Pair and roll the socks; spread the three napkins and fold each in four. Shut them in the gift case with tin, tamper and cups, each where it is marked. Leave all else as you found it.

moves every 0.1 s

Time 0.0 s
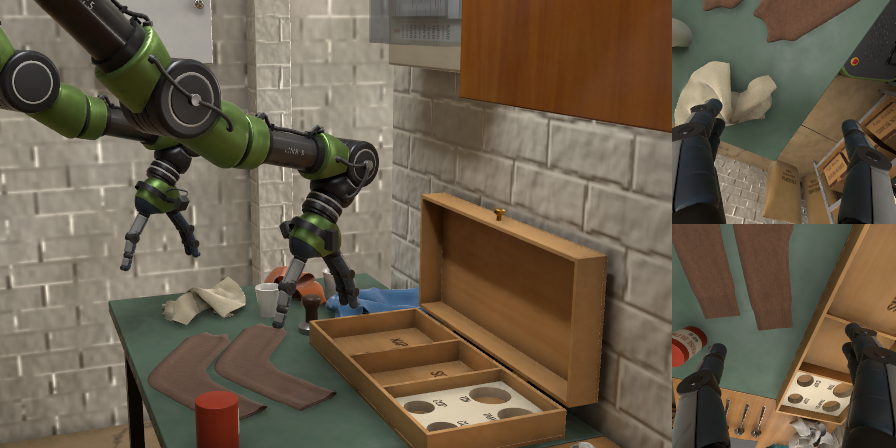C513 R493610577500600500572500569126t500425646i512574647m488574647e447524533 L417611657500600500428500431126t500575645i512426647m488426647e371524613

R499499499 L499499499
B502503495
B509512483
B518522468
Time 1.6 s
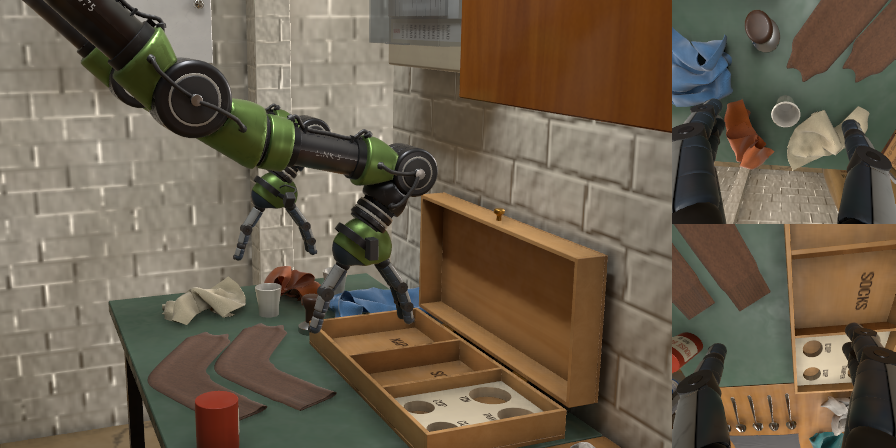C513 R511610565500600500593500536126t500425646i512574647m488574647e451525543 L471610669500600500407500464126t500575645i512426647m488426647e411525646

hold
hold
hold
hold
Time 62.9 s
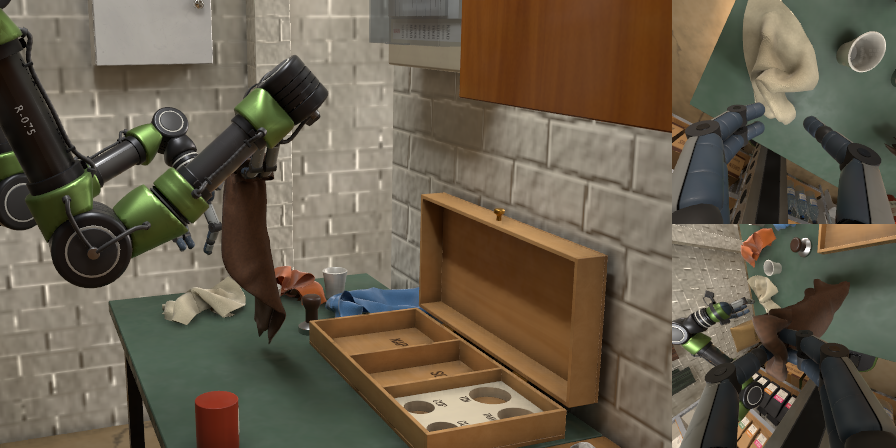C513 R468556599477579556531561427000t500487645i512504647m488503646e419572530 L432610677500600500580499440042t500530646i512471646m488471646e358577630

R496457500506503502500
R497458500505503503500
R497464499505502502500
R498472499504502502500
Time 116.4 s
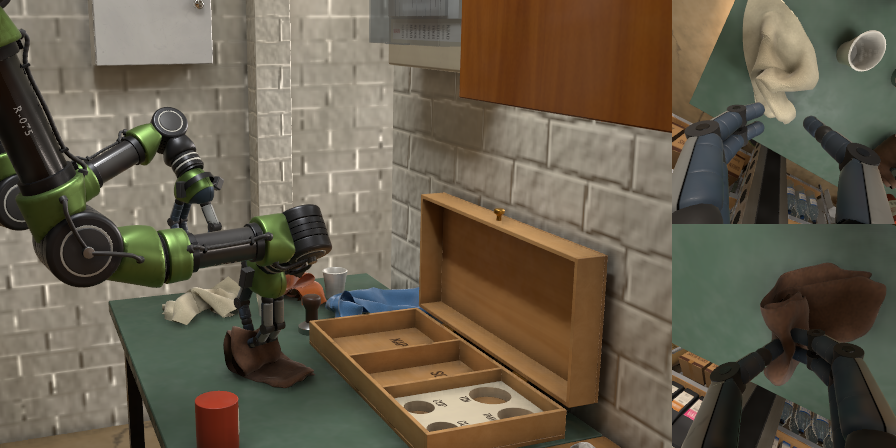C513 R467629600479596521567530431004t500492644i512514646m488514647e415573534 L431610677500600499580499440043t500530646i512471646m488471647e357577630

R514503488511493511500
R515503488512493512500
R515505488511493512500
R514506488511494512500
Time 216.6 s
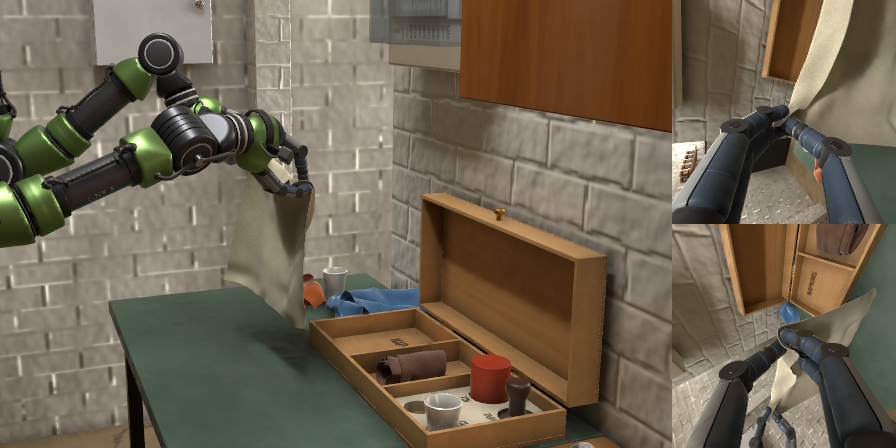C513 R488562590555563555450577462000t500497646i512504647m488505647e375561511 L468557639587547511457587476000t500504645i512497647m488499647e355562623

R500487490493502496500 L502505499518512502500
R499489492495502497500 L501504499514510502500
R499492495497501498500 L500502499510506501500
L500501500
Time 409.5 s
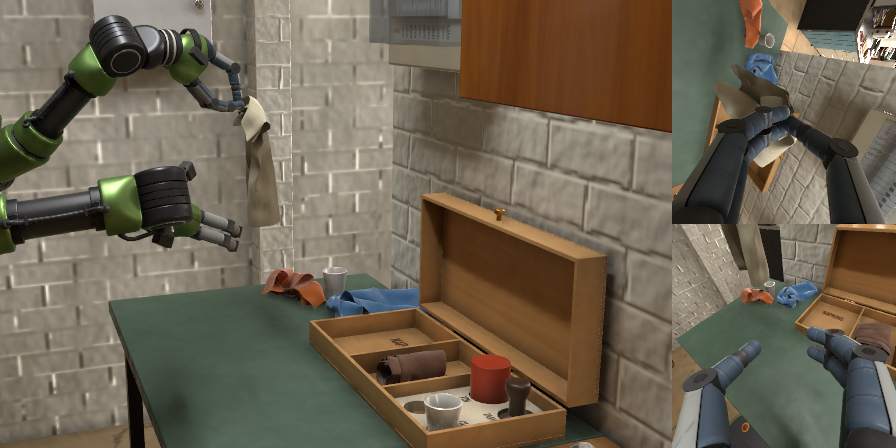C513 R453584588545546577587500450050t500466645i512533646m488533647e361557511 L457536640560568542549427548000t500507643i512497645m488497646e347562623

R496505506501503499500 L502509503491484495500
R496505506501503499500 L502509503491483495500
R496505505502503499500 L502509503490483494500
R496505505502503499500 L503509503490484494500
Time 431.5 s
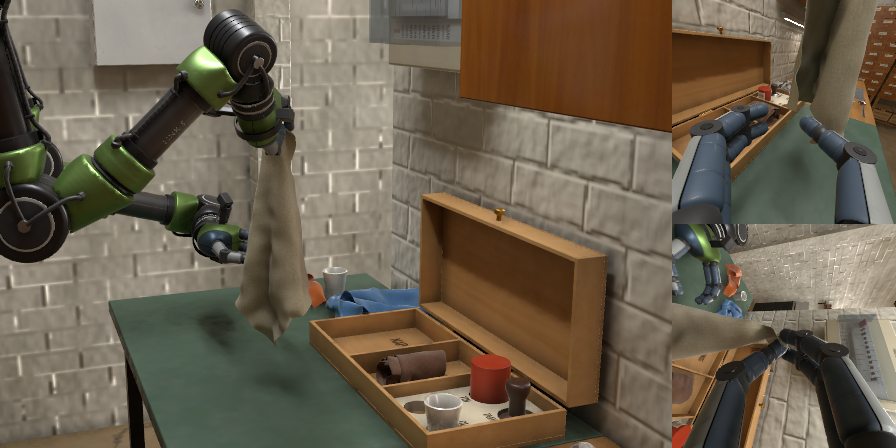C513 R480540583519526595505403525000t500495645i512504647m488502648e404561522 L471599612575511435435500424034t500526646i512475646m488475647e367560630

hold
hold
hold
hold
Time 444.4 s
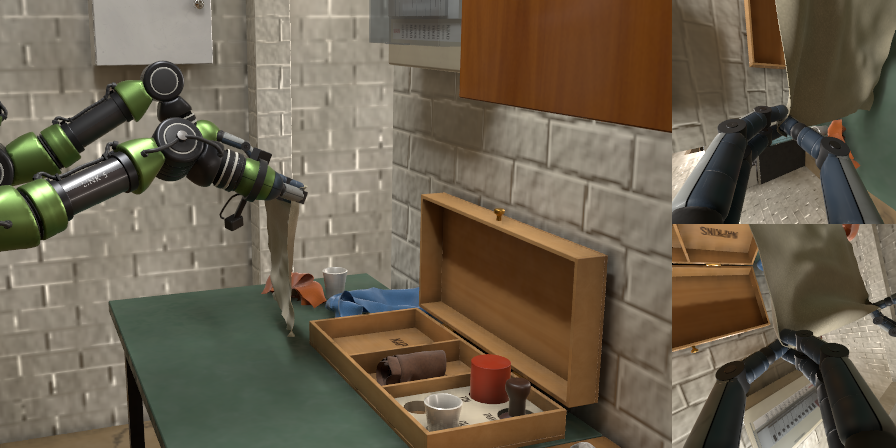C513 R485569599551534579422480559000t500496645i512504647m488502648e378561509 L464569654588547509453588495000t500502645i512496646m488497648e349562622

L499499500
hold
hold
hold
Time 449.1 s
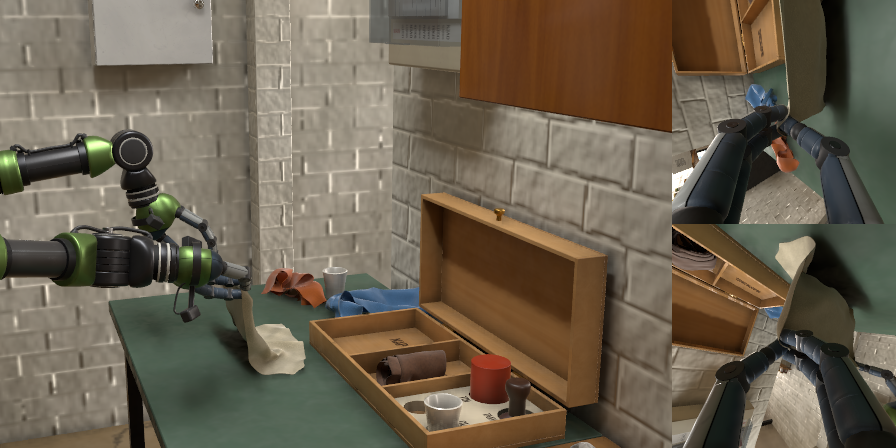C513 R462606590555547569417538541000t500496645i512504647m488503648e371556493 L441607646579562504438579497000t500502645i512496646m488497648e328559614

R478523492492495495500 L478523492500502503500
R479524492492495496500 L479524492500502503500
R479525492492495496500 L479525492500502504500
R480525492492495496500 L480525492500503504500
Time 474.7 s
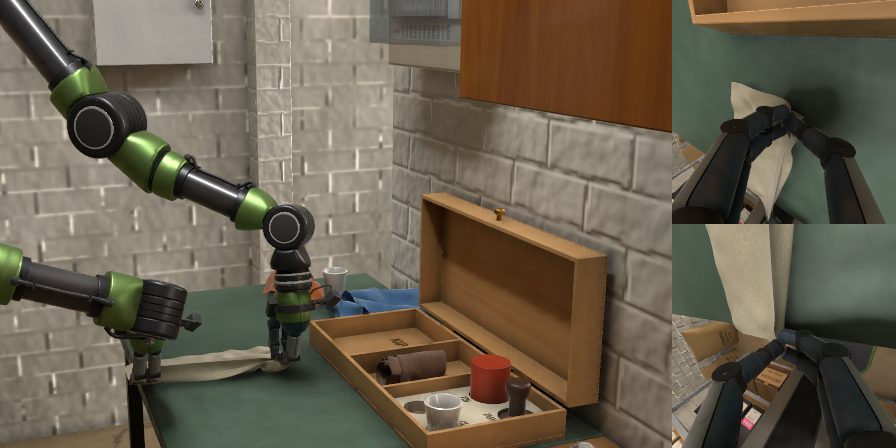C513 R423637581482588545531548418000t500493645i512503646m488502647e367559509 L478637602483589542532545417000t500507645i512497647m488498647e405544610

R492474518486500494500 L490473519487501495500
R492474519486500494500 L491473519488500495500
R493473519487500495500 L492474519488500496500
R493474519488500495500 L492474519489500496500
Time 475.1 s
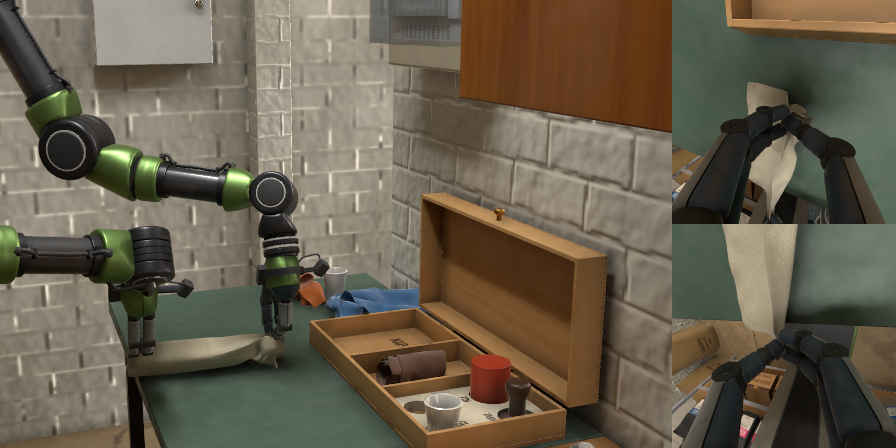C513 R421629586488595529534531411000t500493645i512503646m488502647e368558502 L475629608489595528534530411000t500507645i512497647m488498647e391553618

R493474519489501495500 L492474519489500496500t500476486
R491474520490501495500 L492474519490500496500
R491474520490500496500 L491475519490500496500
R491475519490500496500 L492475519491500497500
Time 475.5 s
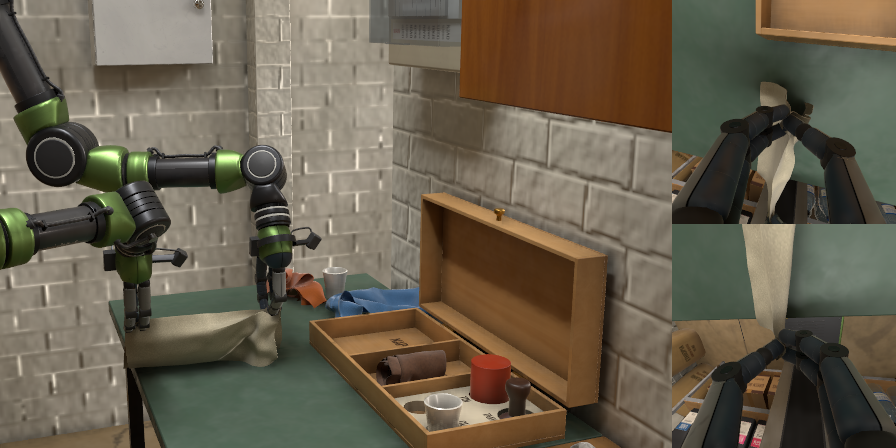C513 R418620593494598517535518408000t500492645i512503646m488502647e374559500 L473620614494599516535517408000t500507645i512497647m488498647e384556622

R492475519491500496500 L492476519491500497500
R492475519491500497500 L492476519492500497500
R492475519491500497500 L492476519492500497500
R492478517492500497500 L492478517493500497500
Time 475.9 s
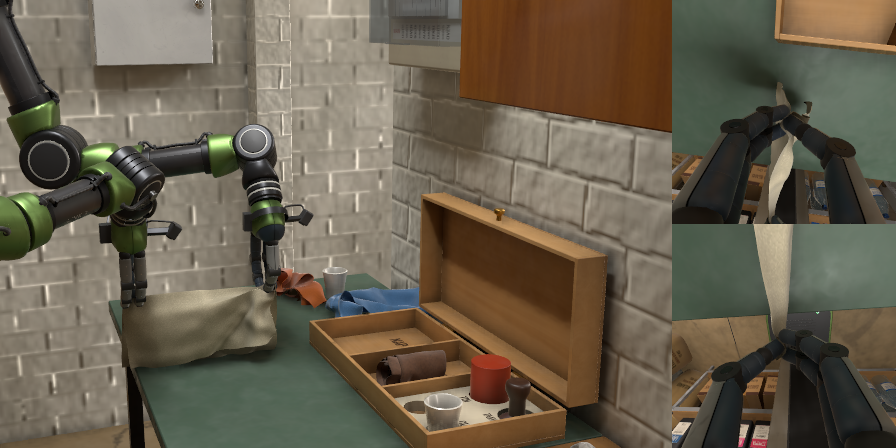C513 R416612599498600506536506407000t500492645i512503646m488502647e381561504 L471612620498600506535506407000t500507645i512497647m488498647e380558625

R493482514494500498500 L493482513494500498500
R495488509 L496488508
R497494504498500499500 L498494504
hold
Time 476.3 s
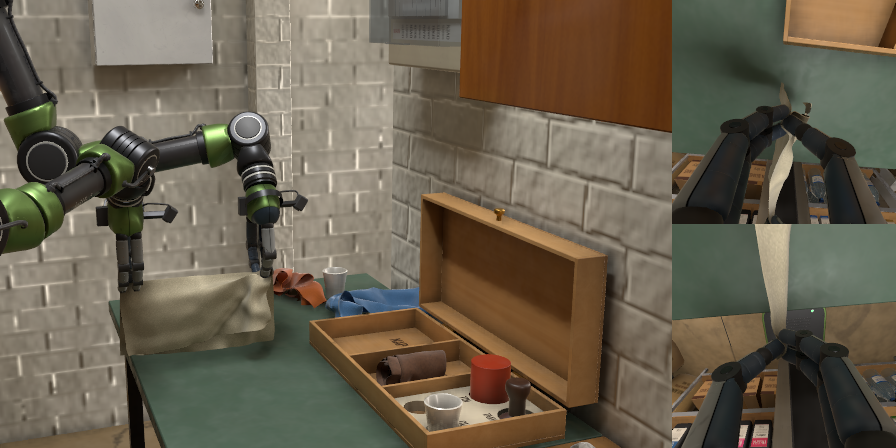C513 R415607603500600500535500407000t500492645i512503646m488502647e384562508 L469608624500600501535501406000t500507645i512497647m488498647e378558627

hold
hold
hold
hold
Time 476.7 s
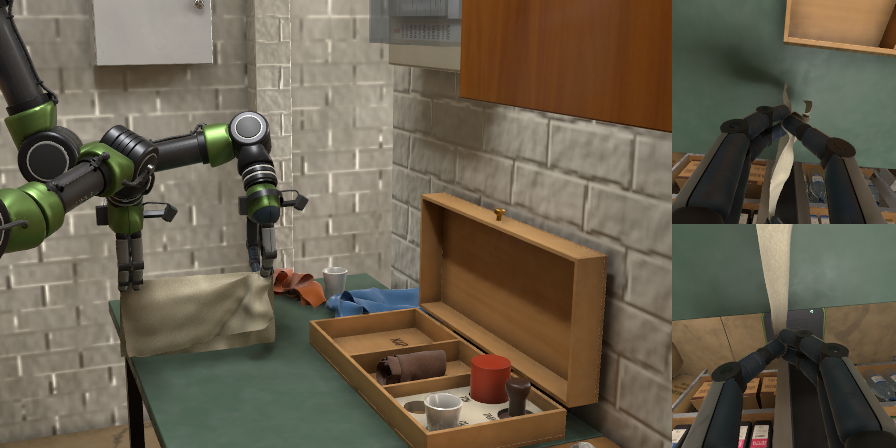C513 R415607603500600500536500407000t500492645i512503646m488502647e385562508 L470608624500600501535501407000t500507645i512497647m488498647e378558627

hold
L498499499
hold
hold
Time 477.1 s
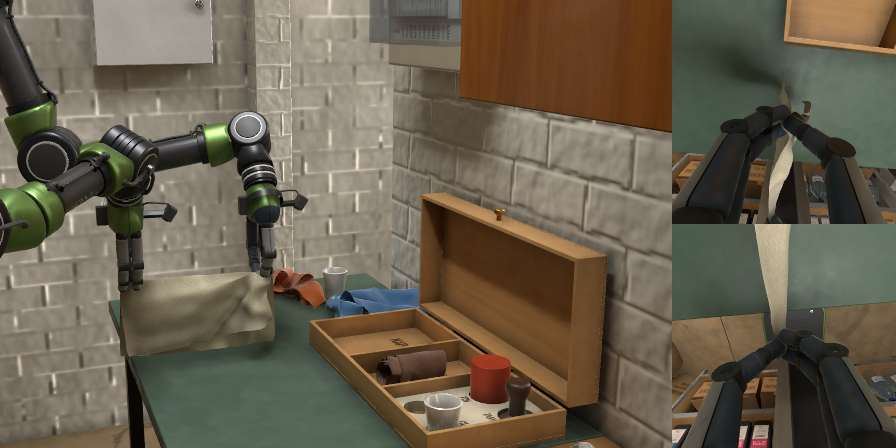C513 R415607603500600500536500407000t500492645i512503646m488502647e385562508 L469607624500600501535501407000t500507645i512497647m488498647e378558627

hold
hold
hold
hold
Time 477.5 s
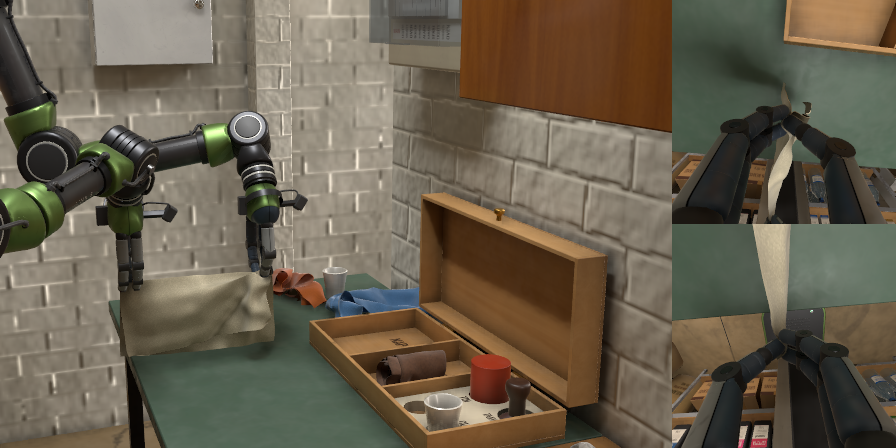C513 R415607603500600500536500407000t500492645i512503646m488502647e385562508 L469607623500600501535501407000t500507645i512497647m488498647e378558627

hold
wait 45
R502499494 L501498494
R504498487 L504498487
R508498478 L508497478
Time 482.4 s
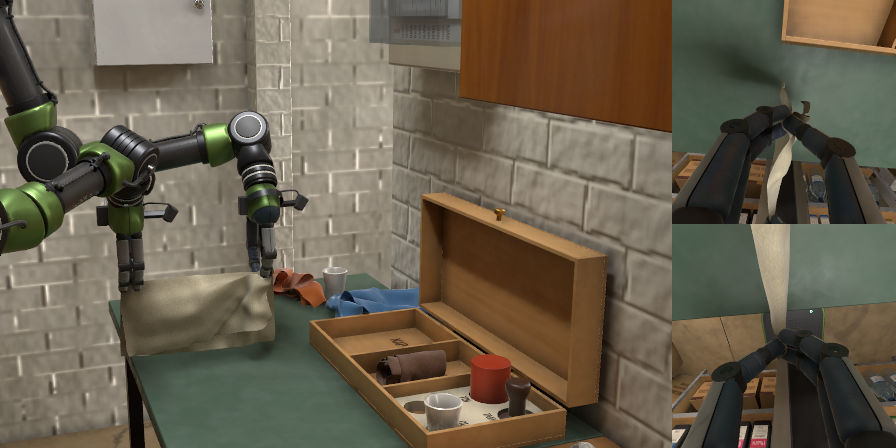C513 R415607601500600500536500407000t500492645i512503646m488502647e384561508 L470607622500600501535501406000t500507645i512497647m488498647e378558626

R510498471 L511497471
R512498466 L512497466
R512499464 L512499465
R512500464 L512500465
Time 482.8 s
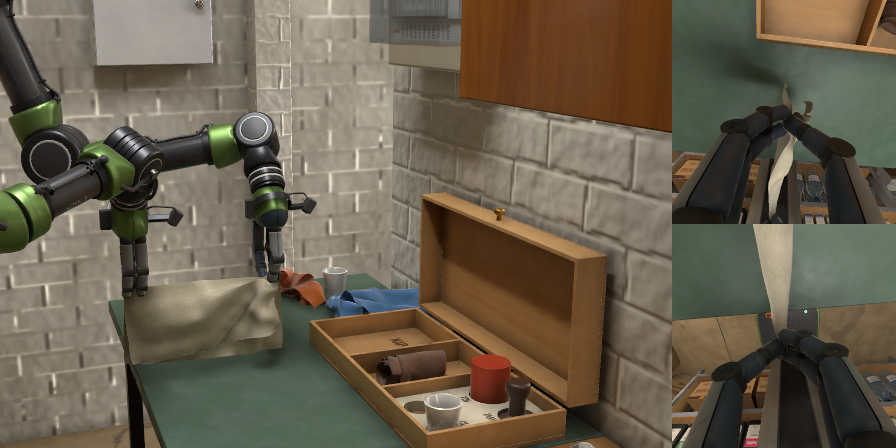C513 R419606591500600500536500407000t500492645i512503646m488502647e378560502 L474607612499600501535501406000t500507645i512497647m488498647e382557624

R512501465 L513500465
R512502466 L512501465
R512503467 L512502466499500499500
R510503471 L510503471
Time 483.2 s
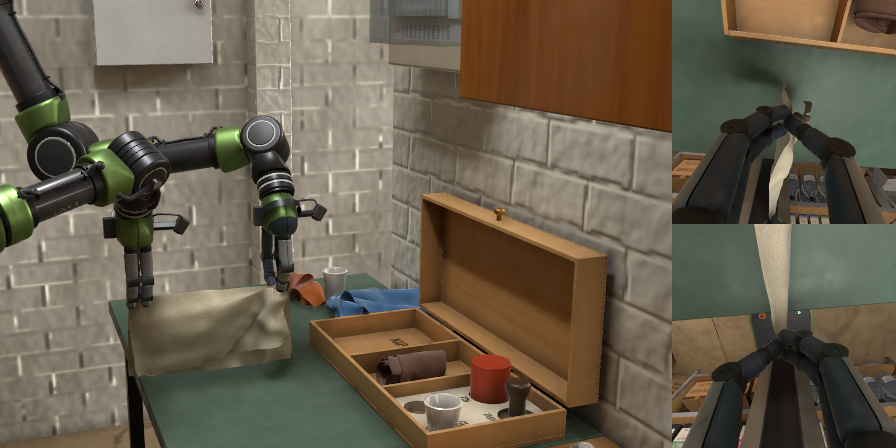C513 R424607579500600500535500407000t500492645i512503646m488502647e371558499 L478607600500600501535501406000t500507645i512497647m488498647e386555620

R507503478 L507503478
R503504490499500500500 L503504489498500499500
R499506500498500499500 L499505501497500499500
R495509510497500499500 L495509511495500498500
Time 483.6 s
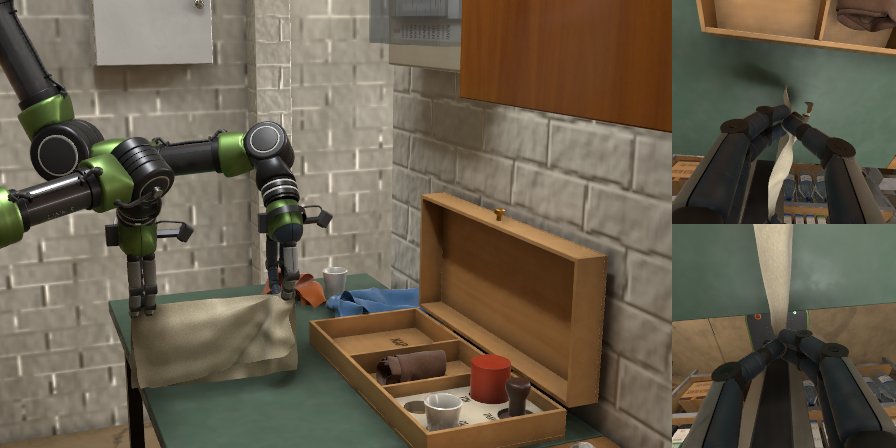C513 R426609574500600500536500407000t500492645i512503646m488502647e368558500 L480609595500600499535499406000t500507645i512497647m488498647e388554619

R493511516496500498500 L493511517494500497500
R492513519496500498500 L492513519493500497500
R491514519496500498500 L491514519492500497500
R491515519496500498500 L491515519492500497500
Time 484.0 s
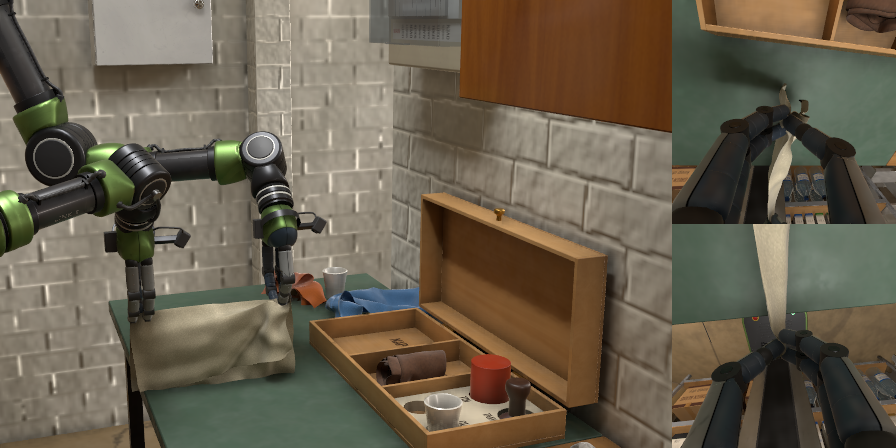C513 R424613579502600495535494407000t500492645i512503646m488502647e373559500 L478613600503600491535491407000t500507645i512497647m488497647e384556622

R491515519495500498500 L491516519492500497500
R492515519495500498500 L491516519492500497500
R492516519496500498500 L492516519492500497500
R492516518496500499500 L492516519492500496500
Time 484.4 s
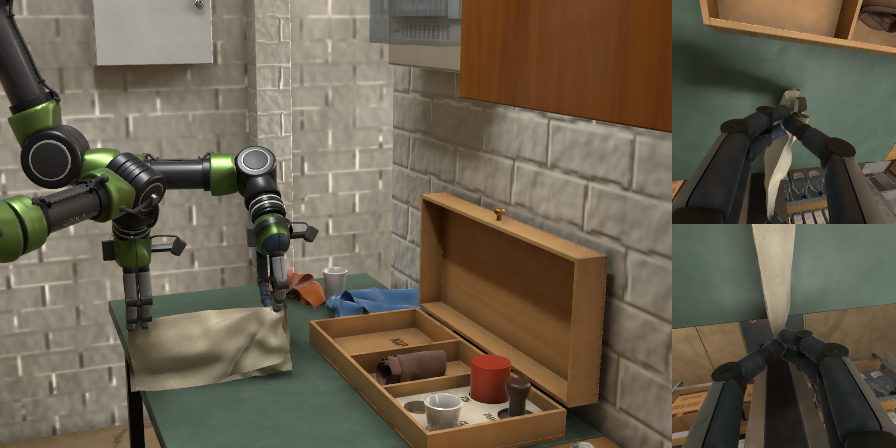C513 R421618586504599489535488407000t500492645i512503646m488502647e379560502 L476619606507598482535481408000t500507645i512497647m488497647e380557625

R492517517496500499500 L492517519492500497500
R492516517496500498500 L492517518492500497500
R492517517496500498500 L492517518492500497500
R493517518496500498500 L492517517492500497500
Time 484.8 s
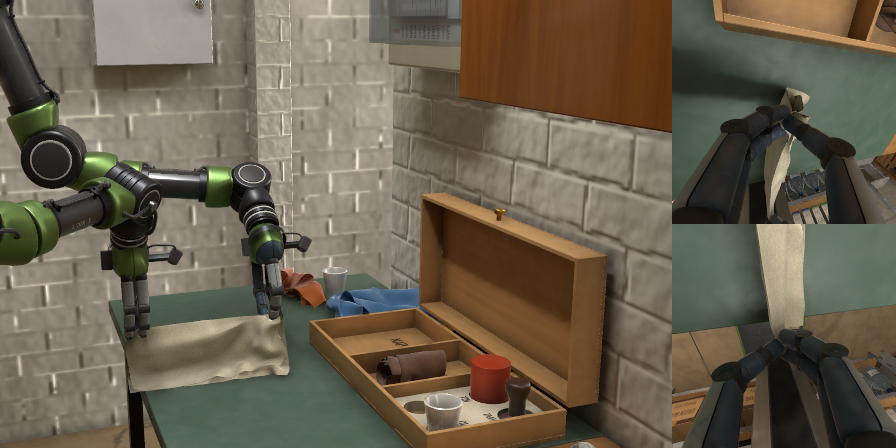C513 R419624591506599484535483408000t500492645i512503646m488502647e383561507 L474625612510596472534471411000t500507645i512497647m488497647e379558628

R493517517496500498500 L492517517493500497500
R493517517496500499500 L493517517493500497500
R492517516496500499500 L493517518493500497500
R492517517496500499500 L493518517493500497500
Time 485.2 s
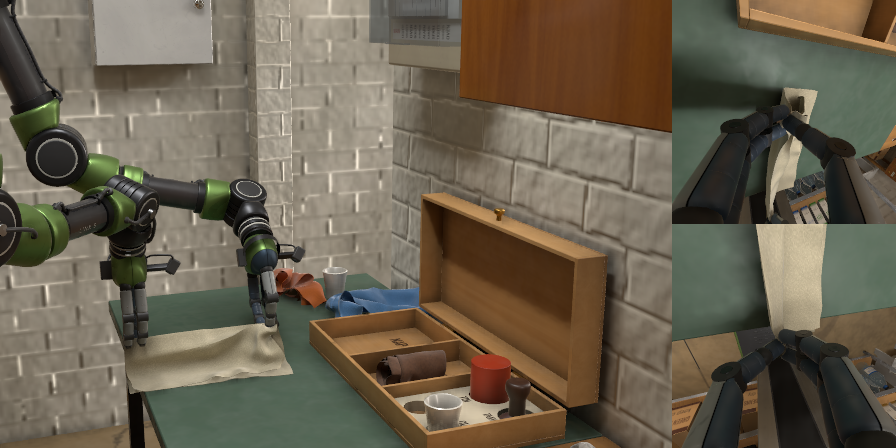C513 R417630597508597479535477409000t500492645i512503646m488502647e387562513 L471631618513592464533462414000t500507645i512497647m488497647e380557631

R493517517497500498500 L492518517493500497500
R492517517497500498500 L492517517493499497500
R492516517497500498500 L492516518493499497500
R492515518497500499500 L492514518494500498500
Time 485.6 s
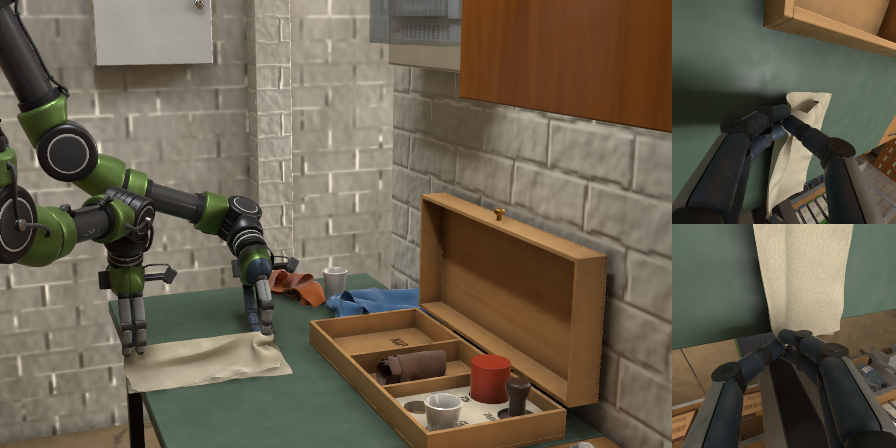C513 R414636603510596474534473410000t500492645i512503646m488502647e390562520 L469637624517588456532453417000t500507645i512497647m488497647e382556635

R492513519497500499500 L492512519495500498500
R493509517498500499500 L492509517496500498500
R493506513498500499500 L494506513497500499500
R495503507 L496503508
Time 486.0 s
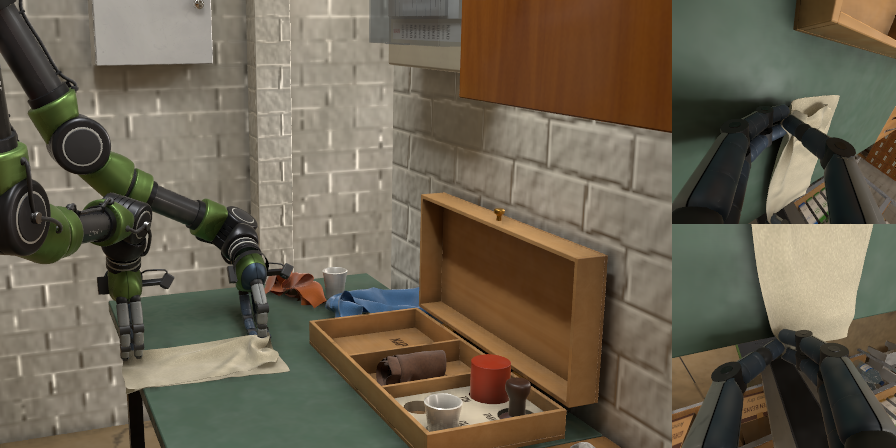C513 R412640609511595471534469411000t500492645i512503646m488502647e392562528 L467640630519585451530448420000t500507645i512497647m488497647e386553640

hold
R499500500
hold
hold
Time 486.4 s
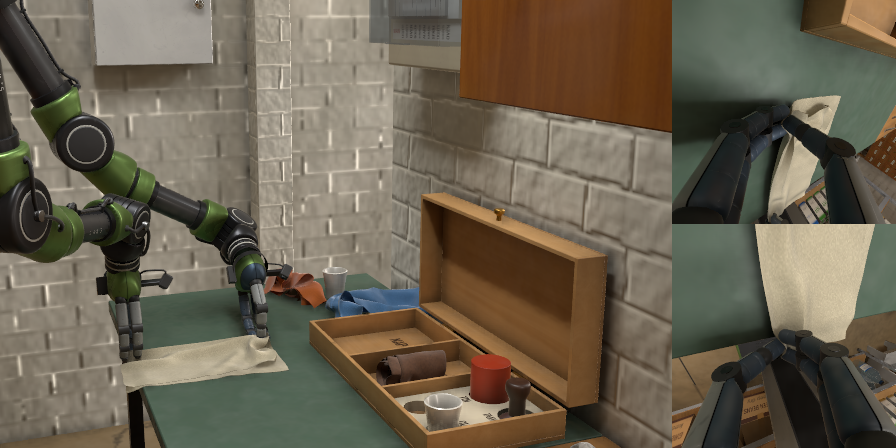C513 R412640610511595471534469411000t500492645i512503646m488502647e392562529 L466641631519585451530448420000t500507645i512497647m488497647e387553641

hold
R500501501t500524487i500483491m500481490 L498501500t500477487i500518490m500520489
R500501502t500515492i500491495m500490494 L497502501t500486492i500510494m500511493
R500501503502500501500t500498498i500507499m500507499 L497502502502500501500t500503498i500493498m500493498
R499500503505500502500t500485500i500516500m500520500 L498501502506500502500t500516500i500481500m500482499
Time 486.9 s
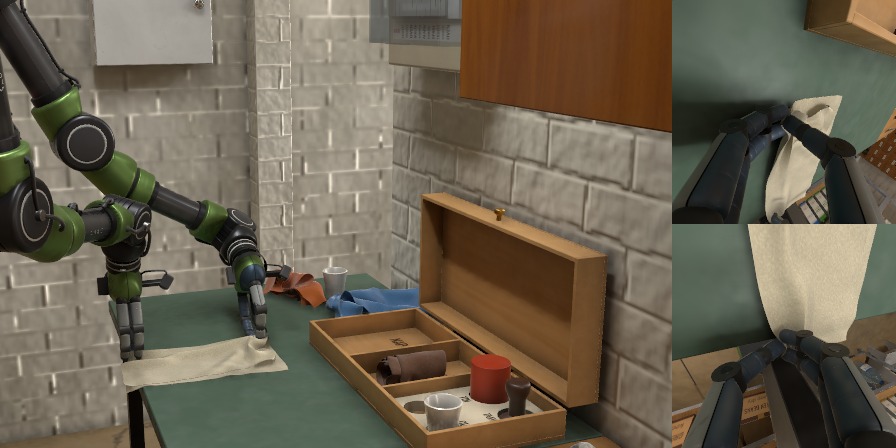C513 R412641611511595471534469411000t500492644i512504646m488504646e392562529 L466641632518586452531448420000t500507644i512496646m488496646e387553641

R498500503507500503500t500482501i500520501m500520500 L498500503510500504500t500519502i500482500m500482500
R497500503509500503500m500516501 L497500503514500505500t500516502i500484501m500484501
R497500504511500504500t500494501i500508501 L497501505516500506500t500507501
R497500506512500504500m500502500 L496502505517500506500t500501500i500491501m500491501
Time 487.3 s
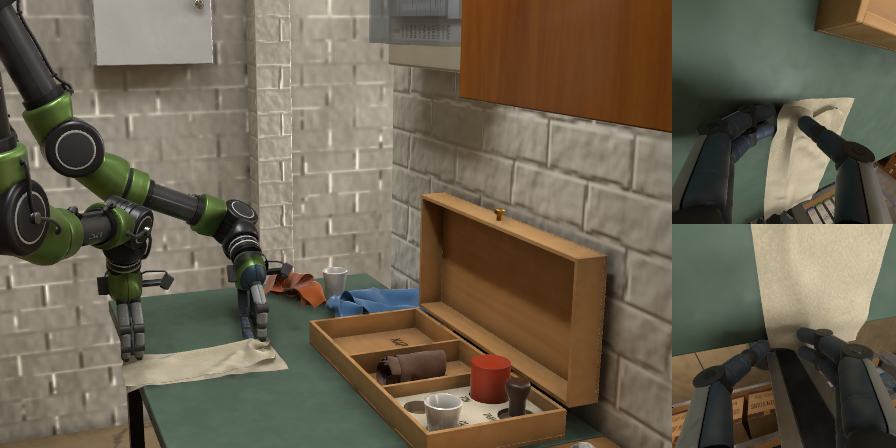C513 R411641612507598480535479409030t500475645i512523647m488523647e391562526 L465642633514592464533461414026t500525645i512481645m488482645e383555637

R498501507513500505500 L497503507518500507500i500491502m500492502
R497501507513500505500 L496503507519500507500i500491502m500491502
R498500506513500505500 L497503506519500507500
R498500505513500505500 L496502505518500507500i500492502m500491502
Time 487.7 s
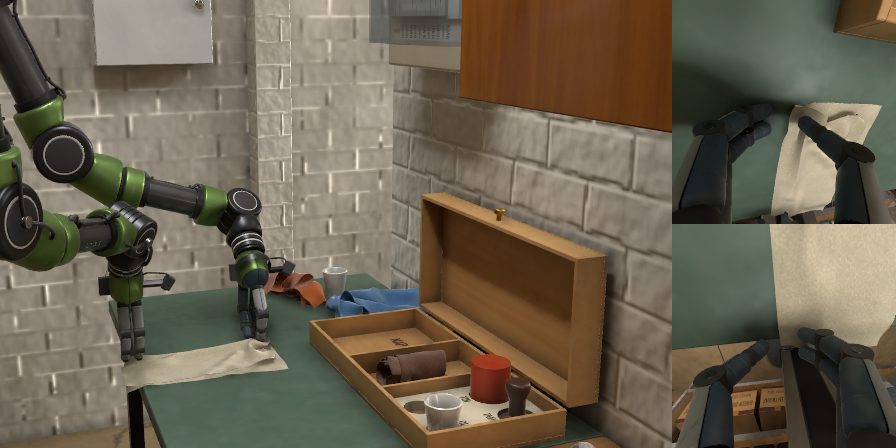C513 R410641615502600495536495407030t500476646i512523647m488523647e390562522 L464642636506599484535483408029t500524645i512478645m488479645e380557633

R498500503512500504500 L497502503517500506500i500492503m500492503
R499499502510500503500 L498501502515500505500
R499499500506500502500 L499500501510500504500
Li500497501m500497501
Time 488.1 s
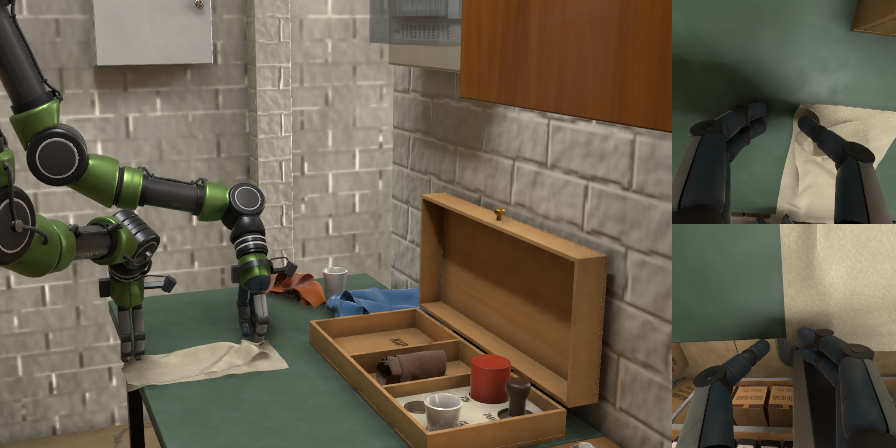C513 R410641616497600507536507407030t500476646i512523647m488523647e389562518 L464642637500600501535501406035t500524645i512472648m488472648e379557631

R499494500 L499495500i500503499m500502499
R499487500499500500500 L498488500500500500500i500505499m500505499
R499477499498500499500 L499478499498500499500i500505499m500505499
R500471497496500498500 L499471497i500504499
